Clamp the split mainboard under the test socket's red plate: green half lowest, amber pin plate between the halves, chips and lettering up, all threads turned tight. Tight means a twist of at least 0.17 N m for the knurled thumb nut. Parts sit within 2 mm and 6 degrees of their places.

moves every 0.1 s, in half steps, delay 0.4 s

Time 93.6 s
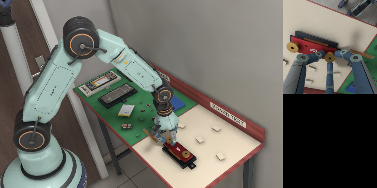C536 R488725472500600500445500583030t500477646i520512647m480512646e437594458

R500500500500436500500t500504500i496497500m503498500
R500500500500458500500
R500500500500480500500t500504500i496497500m503498500
R500500500500498500500t500499500i500500499m504498500
R500500500500512500500t500499500m501499501
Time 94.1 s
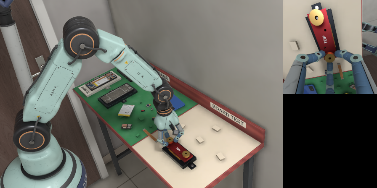C536 R488725472500600500400500507030t500477646i520512647m480512646e437594458

R500500500500532500500t500505498i493496497m505497498
R500502500500552500500t500510496i487493494m510494494
R500502500500578500500t500507498i491495497m507496496
R500500500500598500500t500507497i490495496m508495496
R500500500500606500500t500508497i489494495m509494495
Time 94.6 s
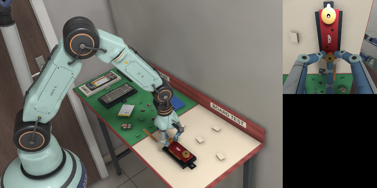C536 R488725472500600500400500500025t500479647i518510646m483510647e437594458

R500500500500610500500t500509496i487493494m511493494
R500500500500610500500t500511495i485492493m513492493
R500500500500608500500t500512495i484492492m514491492
R500500500500608500500i483491491m515490491
R502500501500610500500
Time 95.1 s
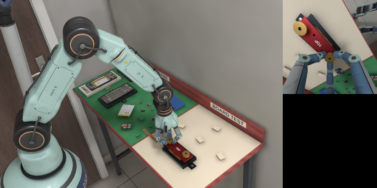C536 R488725472500600500433500575022t500481646i516509646m484510646e437594458

R502500501500608500500
R500500500501610498500
R501500498501608498500
R501500498500608500500
R500500500500610500500
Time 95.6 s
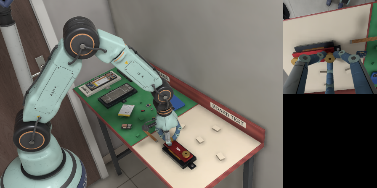C536 R488725472500600500530500595021t500482646i516509646m484510646e437594458

R500500500500608500500
R501500498502608501500
R499500497500608500500
R498500499500610500500t500512494i483492491m514491492
R498500499500608500500
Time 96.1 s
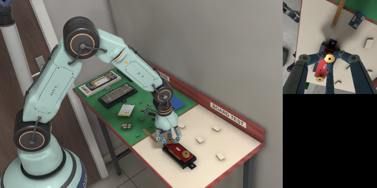C536 R488725472500600499597500523021t500482646i516509646m484510646e437594458

R498500499500610500500
R498500499500608500500
R498500499500610500500
R498500499500610500500
R498500499500610500500
